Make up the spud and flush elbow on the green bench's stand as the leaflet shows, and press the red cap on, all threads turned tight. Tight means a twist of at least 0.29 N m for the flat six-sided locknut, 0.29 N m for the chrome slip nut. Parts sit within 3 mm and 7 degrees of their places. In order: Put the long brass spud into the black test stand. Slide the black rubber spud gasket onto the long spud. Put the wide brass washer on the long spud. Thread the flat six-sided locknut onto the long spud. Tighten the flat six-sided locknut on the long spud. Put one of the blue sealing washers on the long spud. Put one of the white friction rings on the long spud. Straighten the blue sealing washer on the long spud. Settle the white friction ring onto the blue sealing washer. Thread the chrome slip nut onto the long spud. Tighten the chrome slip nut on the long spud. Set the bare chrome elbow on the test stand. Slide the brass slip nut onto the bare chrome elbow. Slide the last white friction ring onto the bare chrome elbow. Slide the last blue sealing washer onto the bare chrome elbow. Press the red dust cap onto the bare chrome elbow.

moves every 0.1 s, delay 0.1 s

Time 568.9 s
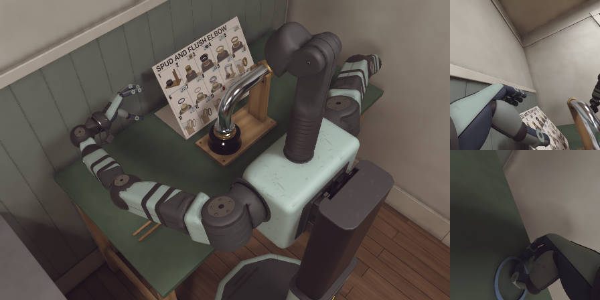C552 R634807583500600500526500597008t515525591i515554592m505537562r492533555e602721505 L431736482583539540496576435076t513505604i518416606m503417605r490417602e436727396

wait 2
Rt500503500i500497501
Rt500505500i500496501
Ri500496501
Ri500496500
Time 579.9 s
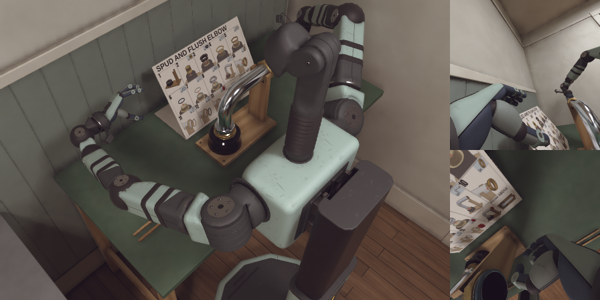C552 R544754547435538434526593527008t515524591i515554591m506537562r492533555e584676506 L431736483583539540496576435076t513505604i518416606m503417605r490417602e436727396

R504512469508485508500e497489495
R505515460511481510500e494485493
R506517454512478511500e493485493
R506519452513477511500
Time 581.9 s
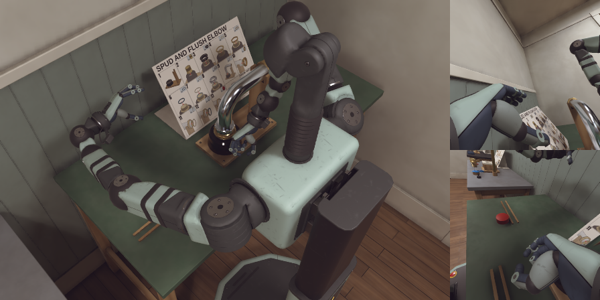C552 R508779462515584448402519504008t515524591i515554591m506537562r492533555e540669494 L430736482583539540496576435076t513505604i518416606m503417605r490417602e436727396

R460507465512481510500
R461509466513482510500
R462510464513482510500
R462509464512482510500
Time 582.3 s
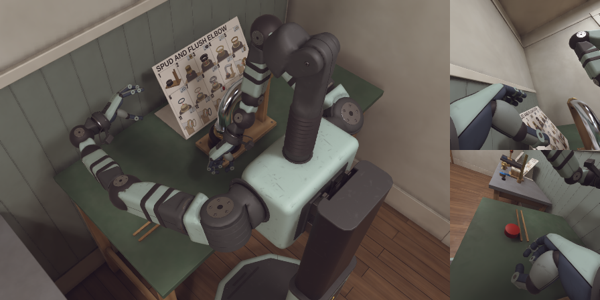C552 R493783449514593467402508481008t515524591i515554591m506537562r492533555e527671485 L430736482583539540496576435076t513505604i518416606m503417605r490417602e436727396

R462510465512482509500
R463511465513482509500e478513476
R465510467512483509500e486518491
R468508471510485509500e488520495
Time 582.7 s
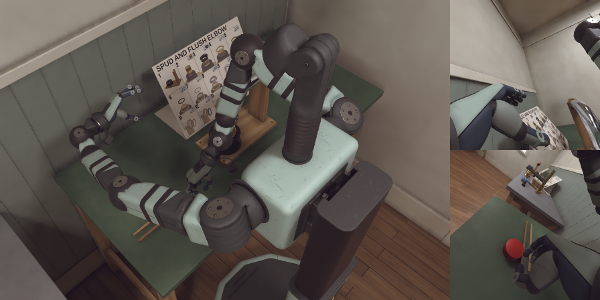C552 R475787434507599488410501456008t515524591i515554591m506537562r492533555e514675471 L430736482583539540496576435076t513505604i518416606m503417605r490417602e436727396

R477506478508489507500e491517497
R486503485506493504500e495513500
R493501493503496502500
R499500498
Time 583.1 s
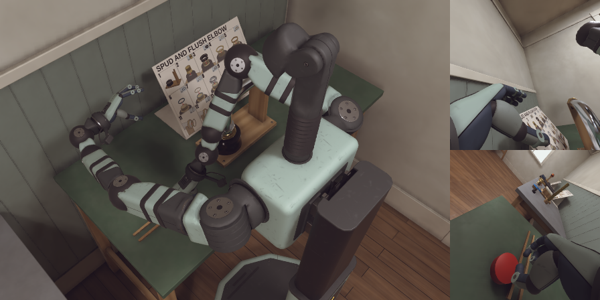C552 R465790426500600500418500442008t515524591i515554591m506537562r492533555e510682469 L430736482583539540496576435076t513505604i518416606m503417605r490417602e436727396

hold
hold
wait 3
R502499502
hold
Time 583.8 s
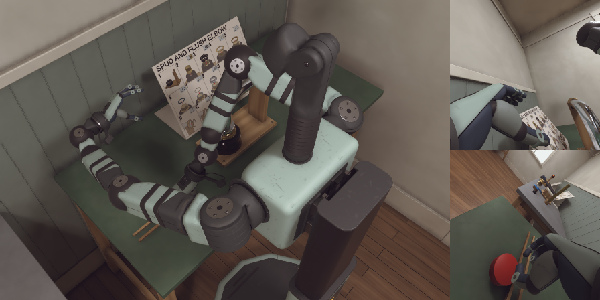C552 R465790426500600500418500442008t515524591i515554591m506537562r492533555e510682469 L430736482583539540496576435076t513505604i518416606m503417605r490417602e436727396

hold
hold
Ri500501502m500500501
Rt500494507i499508509m499501510
Rt500484513i500521514m498509527
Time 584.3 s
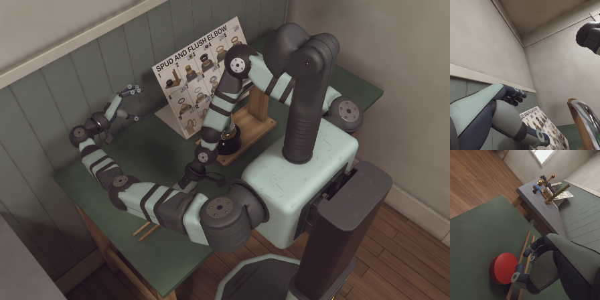C552 R465790426500600500418500442009t515524591i515555593m506537563r492533555e510682469 L430736482583539540496576435076t513505604i518416606m503417605r490417602e436727396

Rt501471512i504529510m499533539
Rt499474506i504524503m500550532
Rt498481500i505513499m501538516
Ri503505499m502522502
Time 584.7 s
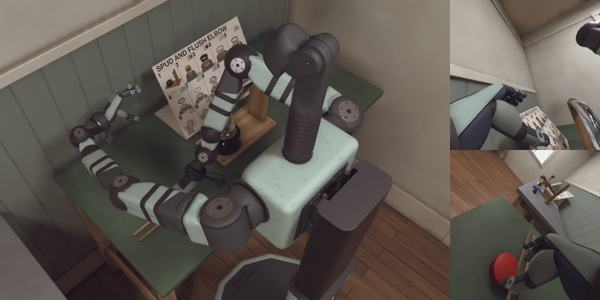C552 R465790426500600500418500442073t514495605i517587605m504574606r492533555e510682469 L430736482583539540496576435076t513505604i518416606m503417605r490417602e436727396

Rm501510499
hold
R502504500t500504501i500497501m500497500e500507505
R503512499t500506501i500495501m500495500e499519510
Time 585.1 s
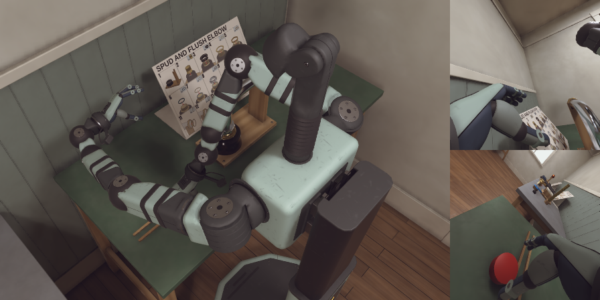C552 R465790426500600500418500442080t513490603i520589604m505589605r492533555e510682469 L430736482583539540496576435076t513505604i518416606m503417605r490417602e436727396

R504517499e500524514
R504517500t500505501i500499500m500499500e501525514
R503515500t500511501i500496501m500496500r500501499e501522511
R502512500t499500500i500499500m500499500r500500501
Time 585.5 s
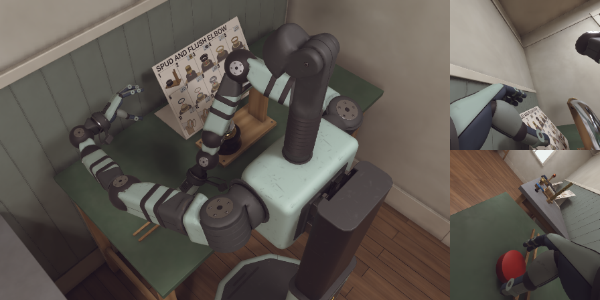C552 R466796426500600500418500442075t513496605i520584605m505584605r492533555e510691474 L430736482583539540496576435076t513505604i518416606m503417605r490417602e436727396

R501509500
R501504500500499501500
hold
R502499500500500500500
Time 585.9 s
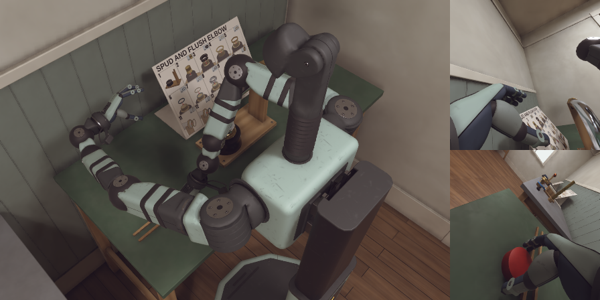C552 R466801426500600500419500442074t512497605i520583605m505583605r492533556e510696475 L430736482583539540496576435076t513505604i518416606m503417605r490417602e436727396

hold
hold
Rt500503500i500497500m500497500
Rt500504500i500495500m500495500
Rt500504500
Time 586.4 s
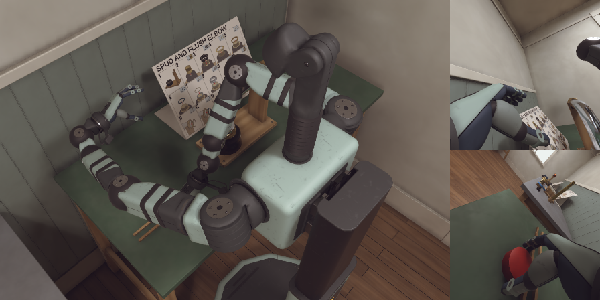C552 R466800426500600500419500442071t512498605i520581606m505582605r492533556e510695475 L430736482583539540496576435076t513505604i518416606m503417605r490417602e436727396

Rt500504500i500496500m500495500
Rt500504500i500496500m500495500
Rt500504500i500496500m500495500
Rt500504500i500496500m500495500
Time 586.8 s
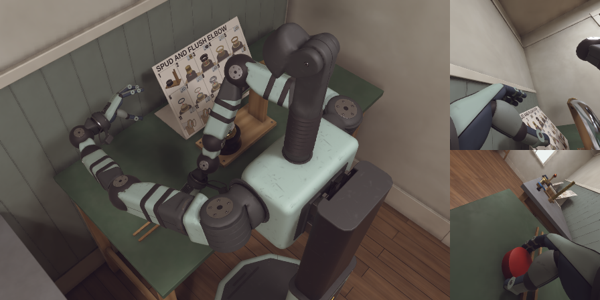C552 R466800426500600500419500442060t512503605i520576605m505575605r492533556e510695475 L430736482583539540496576435076t513505604i518416606m503417605r490417602e436727396

Rt500504500i500496500m500495500
Rt500501500i500496500m500498500
Rt500499500i500496500m500501500
Ri500496500m500501500
Rt500505500i500499500m500498500r500500499
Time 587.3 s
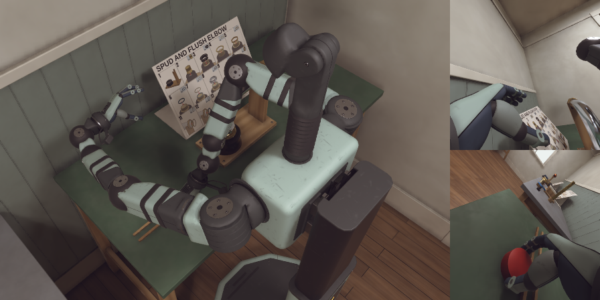C552 R466800426500600500419500442055t512503605i520571605m505573605r492533556e510695475 L430736482583539540496576435076t513505604i518416606m503417605r490417602e436727396

Rt501514500i500496500m500493499r500500498
Rt501522498i499493499m500490498r500500497
Rt501521498i499491499m500490498
Rt501521497i499489499m500488498r500500498
Rr500500498
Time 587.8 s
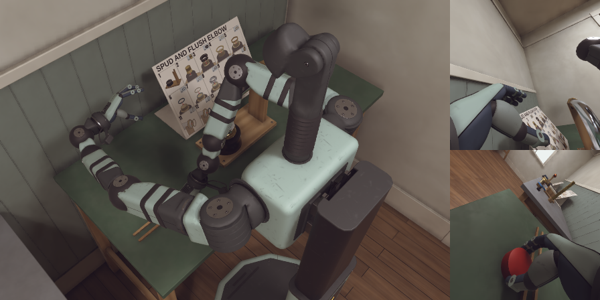C552 R466800426500600500419500442051t513507605i520570605m505572605r492534553e510695475 L430736482583539540496576435076t513505604i518416606m503417605r490417602e436727396

Rr500500498
Rr500500498
R501495500t501530495i499485498m500485497r500500498 L505500500497499498500t500495500i500502499m500504500r500503500
R501487500t502532494i499484498m500484496r500500498 L509502500492496495500t500493500i500503499m500505500r500505500
R505480503498502500500t502533493i499483498m500482496r500501498 L514504500485493490500t500493500i500503499m500505500
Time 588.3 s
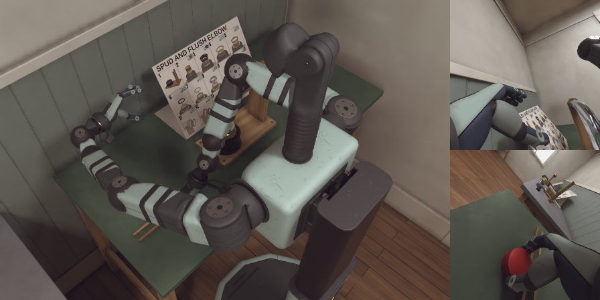C552 R466799426500600500419500442051t513507605i520569605m505571605r492534550e510695475 L431737483583538540498573432071t513502604i517418606m503419605r490418602e436727395

R513475508494505498500 L519507500479490485500t500493500i500505500m500505500r500505500
R525476517488508496500 L522510501475487482500t499493500i500507500m500505500r500505500e484477466
R538481525482512494500r499501499 L523512502473487481500t499493500i500506500m500505500r500505500e489480473
R545486530478515492500 L524512503472487482500t500494500i500506500m500505500r500505500e493483480
